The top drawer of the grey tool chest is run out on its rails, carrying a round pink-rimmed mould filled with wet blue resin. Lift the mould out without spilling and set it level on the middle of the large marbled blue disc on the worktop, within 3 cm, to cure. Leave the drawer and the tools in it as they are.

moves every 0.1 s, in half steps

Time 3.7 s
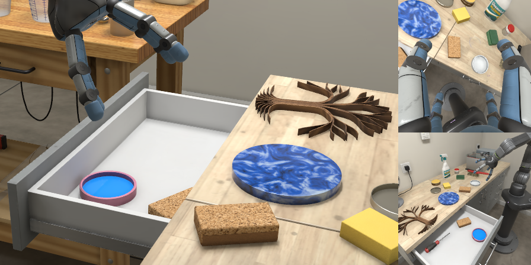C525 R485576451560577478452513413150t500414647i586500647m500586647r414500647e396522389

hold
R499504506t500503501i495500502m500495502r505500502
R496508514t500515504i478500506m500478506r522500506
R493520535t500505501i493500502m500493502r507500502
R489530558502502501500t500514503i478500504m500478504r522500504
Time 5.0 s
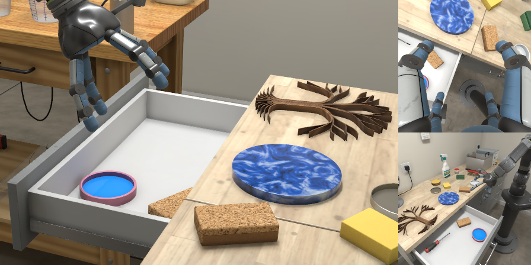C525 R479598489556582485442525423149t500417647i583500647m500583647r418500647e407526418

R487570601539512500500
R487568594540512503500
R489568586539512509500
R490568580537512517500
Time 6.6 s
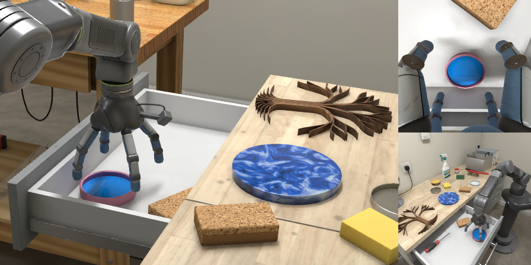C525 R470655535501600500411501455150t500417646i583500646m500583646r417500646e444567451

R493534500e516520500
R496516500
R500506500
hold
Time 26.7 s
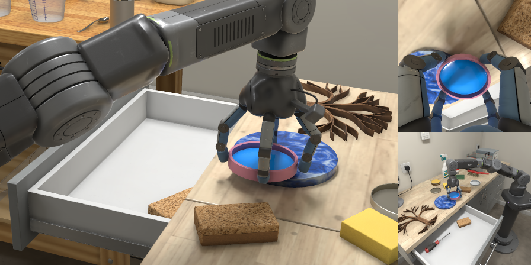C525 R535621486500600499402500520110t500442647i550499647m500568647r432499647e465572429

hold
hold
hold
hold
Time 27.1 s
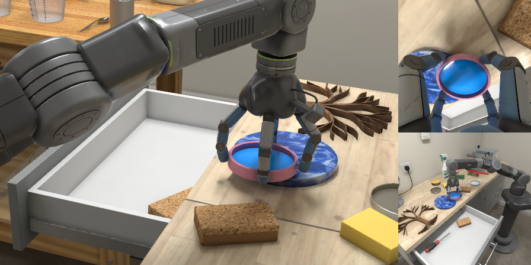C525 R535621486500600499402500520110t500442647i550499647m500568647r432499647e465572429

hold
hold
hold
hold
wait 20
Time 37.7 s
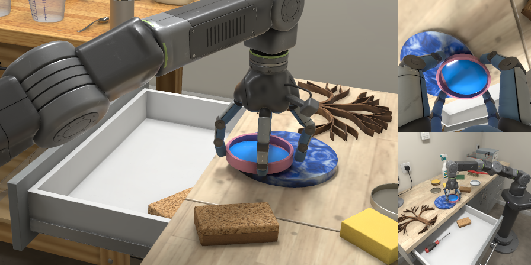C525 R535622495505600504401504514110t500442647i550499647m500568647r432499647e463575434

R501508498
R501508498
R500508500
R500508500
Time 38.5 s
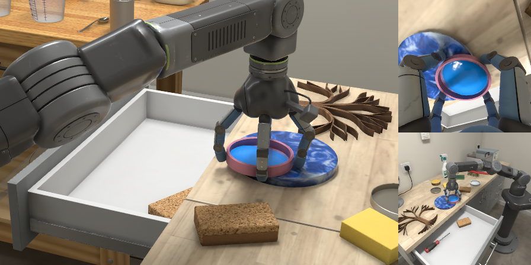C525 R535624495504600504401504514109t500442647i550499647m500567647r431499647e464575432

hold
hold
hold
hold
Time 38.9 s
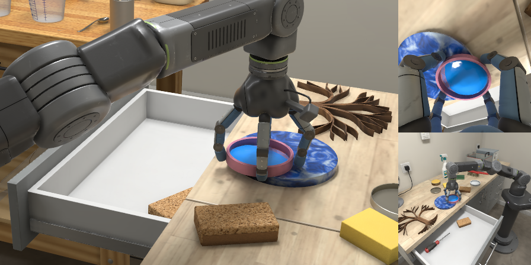C525 R535624495504600504401504514109t500442647i551499647m500567647r431499647e464575432

hold
hold
hold
hold
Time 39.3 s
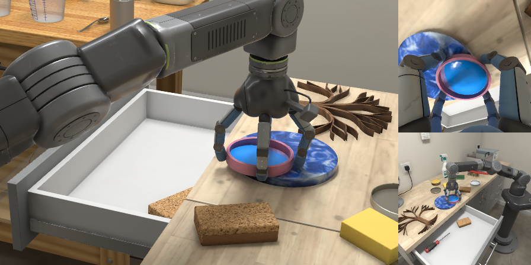C525 R535624495505600504401504514109t500442647i551499647m500567647r431499647e464575432

hold
hold
hold
hold
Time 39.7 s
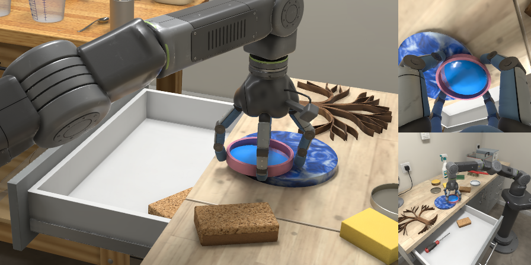C525 R535624495505600504401504514109t500442647i551499647m500567647r432499647e464575432

hold
hold
hold
hold
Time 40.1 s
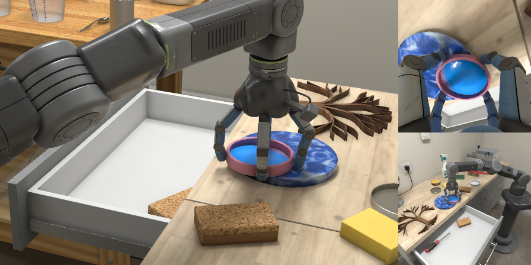C525 R535624495505600504401504514109t500442647i551499647m500567647r432499647e464575432

hold
hold
hold
hold
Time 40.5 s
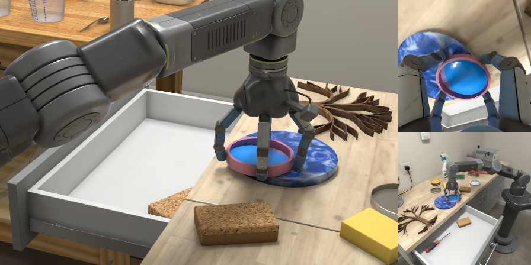C525 R535624495505600504401504514109t500442647i551499647m500567647r432499647e464575432

hold
hold
hold
hold
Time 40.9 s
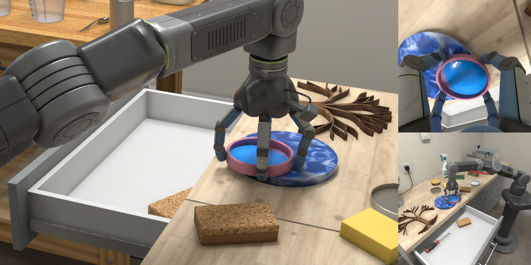C525 R535624495505600504401504514109t500442647i551499647m500567647r432499647e464575432

hold
hold
hold
hold
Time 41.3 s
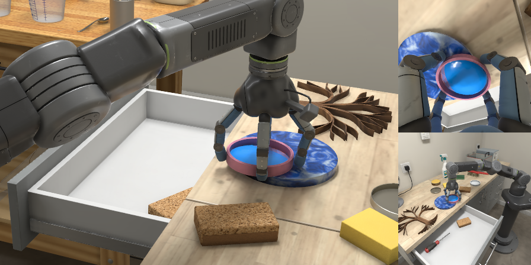C525 R535624495505600504401504514109t500442647i551499647m500567647r432499647e464575432

hold
hold
hold
hold
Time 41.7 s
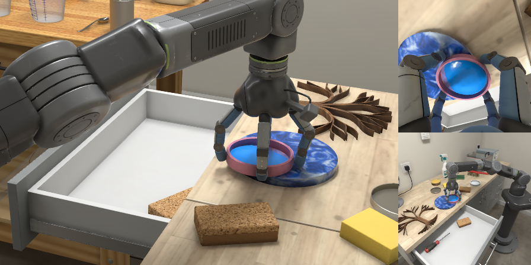C525 R535624495505600504401504514109t500442647i551499647m500567647r432499647e464575432

hold
hold
hold
hold
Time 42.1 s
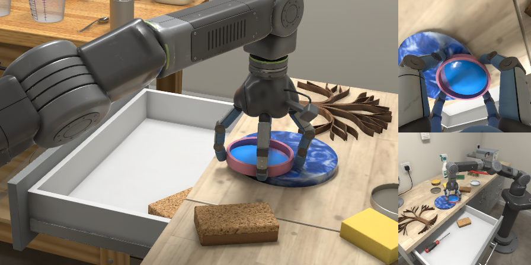C525 R535624495505600504401504514109t500442647i551499647m500567647r432499647e464575432

hold
hold
hold
hold
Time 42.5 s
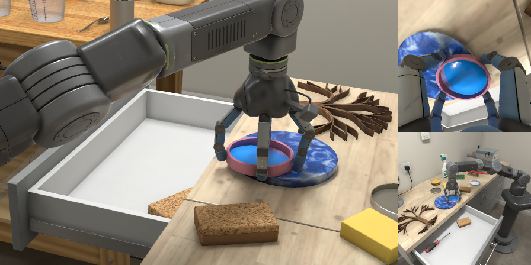C525 R535624495505600504401504514109t500442647i551499647m500567647r432499647e464575432

hold
hold
hold
hold
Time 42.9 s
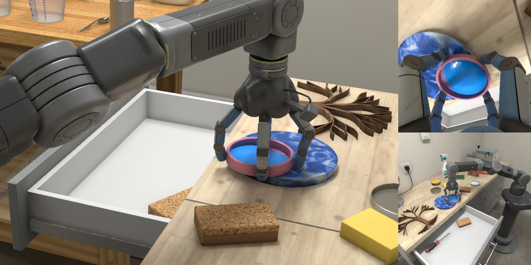C525 R535624495505600504401504514109t500442647i551499647m500567647r432499647e464575432

hold
hold
hold
hold
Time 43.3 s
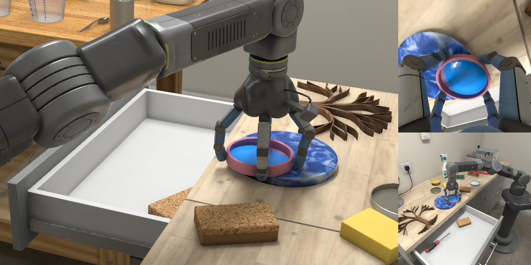C525 R535624495505600504401504514109t500442647i551499647m500567647r432499647e464575432

hold
hold
hold
hold
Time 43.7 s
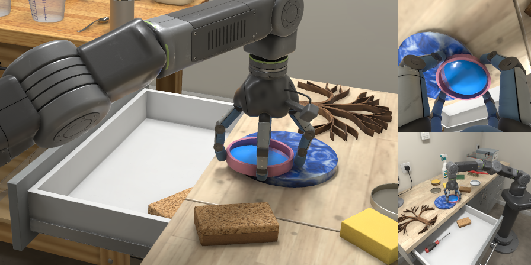C525 R535624495505600504401504514109t500442647i551499647m500567647r432499647e464575432

hold
hold
hold
hold
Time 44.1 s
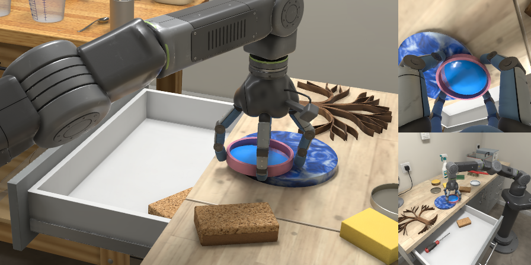C525 R535624495505600504401504514109t500442647i551499647m500567647r432499647e464575432

hold
R500498500t500497500i502501500m500500501r502501500
Rt500491500i513501500m500503500r498501500
Rt500486500i521501500m500505500r496501500
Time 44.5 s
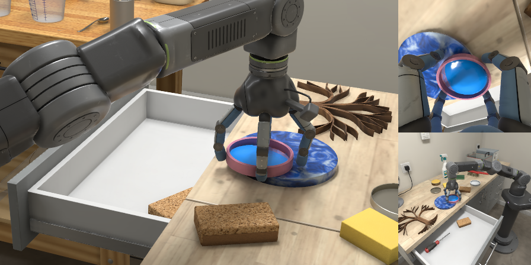C525 R535624495505600504401504514113t500439647i553500647m500568647r432500647e464575432

Ri520500500r495500500
Rt500493500i512500499m500504499
R500498500501500498500
R500496500502500497500
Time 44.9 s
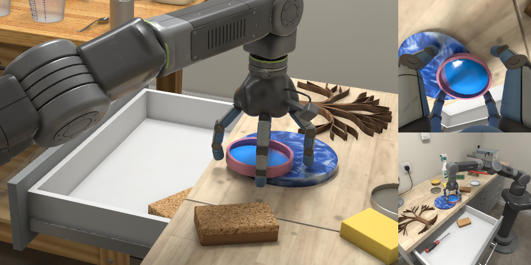C525 R535624495505600504401504514129t500427647i572500647m500573647r427500647e464574432

R502492501504500493500
R502492501508500491500
R506488506511500485500
R508490510514500485500
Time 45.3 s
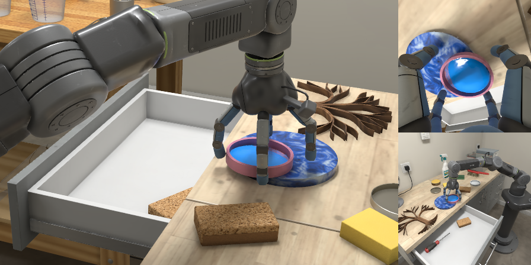C525 R535622495512599509402510514130t500427647i573500647m500573646r427500647e464568426

R511488516515500483500
R515490518516500481500
R518488520517500480500
R520490521517500480500m499499501
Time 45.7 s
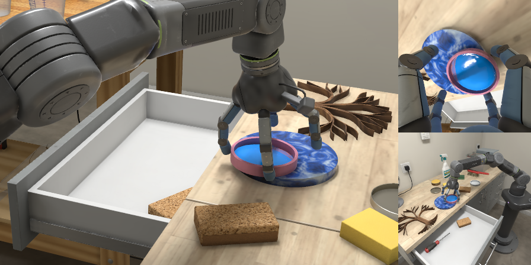C525 R538620499523596518403520515131t500427647i573500647m501574646r427500647e463562421

R524490523517500480500
R522492527515500479500m499498501
R524492526514500480500
R524492526513500482500
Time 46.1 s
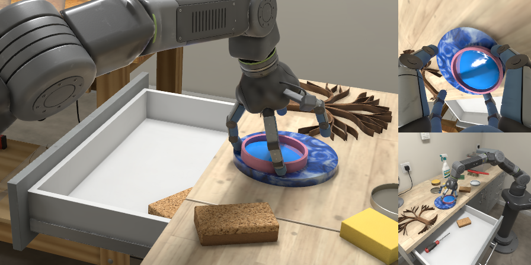C525 R543619503534591526406530517131t500427647i573500646m500574647r427500647e462559418

R523494525510500487500
R518496520508500491500
R514498515m500499500
R509498508
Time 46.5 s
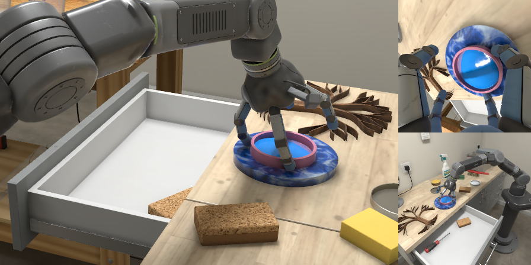C525 R546618506539588529408534519130t500427647i573500646m500573647r427500647e462560419

R504500505
hold
hold
R497490498t500497500i503500501m500503500r497500500
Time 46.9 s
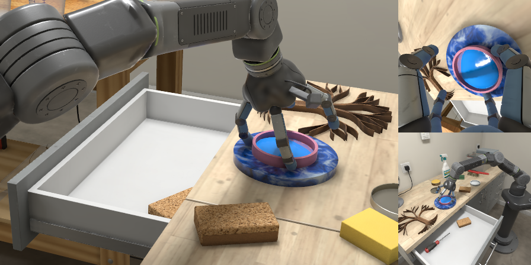C525 R546618507539587529408534519130t500427647i573500646m500573647r427500647e462561420

R491476495t500492500i509500501m500509500r491500500
R482450487t500490501i512500500m500513500r487500500
R469430477t500491500
R456410465
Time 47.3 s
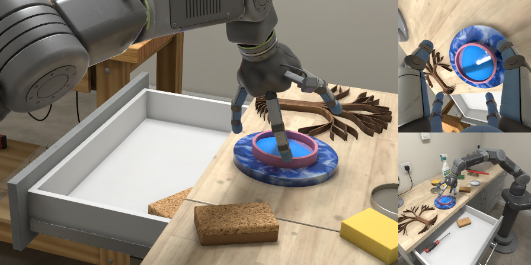C525 R543609504539587530408534519150t500415647i585500647m500586647r414500647e460556417

R446402457r499500500
R442404457
R445416459500500500500
R456438468
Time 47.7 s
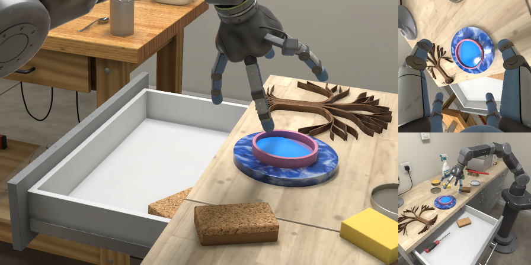C525 R533593497539587530408535519150t500414647i586500646m500586647r414500647e452545409

R471460478
R485480489
R493492496
hold
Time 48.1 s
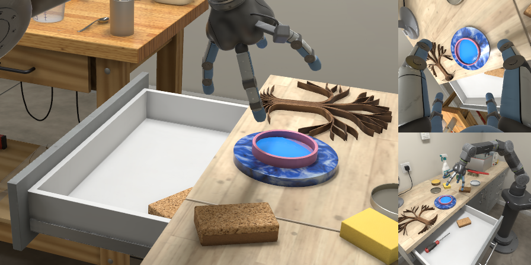C525 R530589495539587530408535519150t500414647i586500646m500586647r414500647e448541406

hold
hold
hold
hold
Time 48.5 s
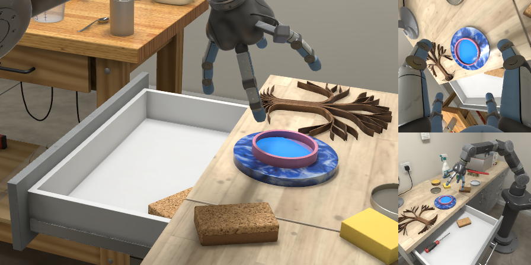C525 R530589495539587530408535519150t500414647i586500646m500586647r414500647e448541406

hold
hold
hold
hold
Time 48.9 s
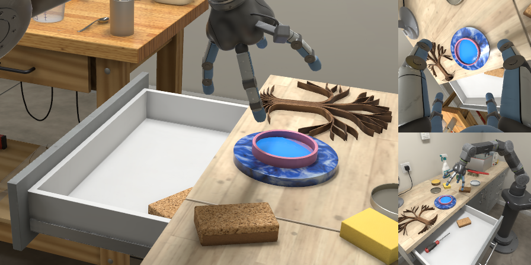C525 R530589495539587530408535519150t500414647i586500646m500586647r414500647e448541406

hold
hold
hold
hold
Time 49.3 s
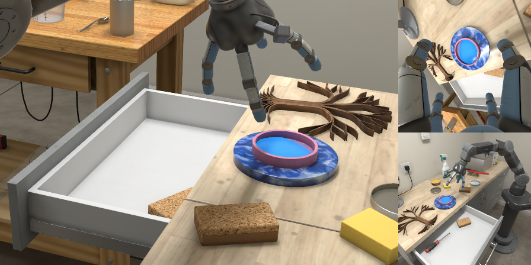C525 R530589495539587530408535519150t500414647i586500646m500586647r414500647e448541406

hold
hold
hold
hold
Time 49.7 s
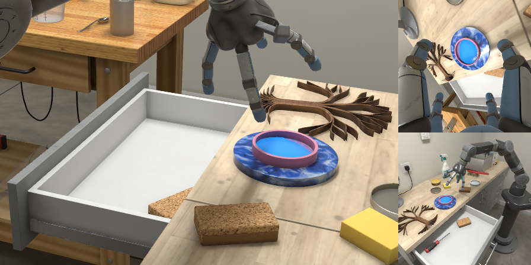C525 R530589495539587530408535519150t500414647i586500646m500586647r414500647e448541406

done
